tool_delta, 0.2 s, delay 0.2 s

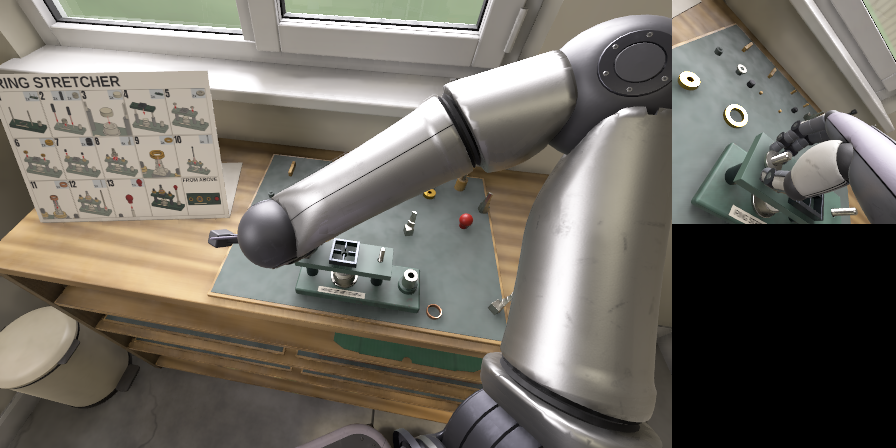R -43 430 297, 0 100 4, 34 -4 94, 15, tips 13 27 104, 20 55 105, 5 53 105, -8 35 48. Base. Head -20 51. Camera 1349, 0 78 63, 100 0 0

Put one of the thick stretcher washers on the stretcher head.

R500500502500500502504t500497500i500502500m500502500r500500500 B500500500
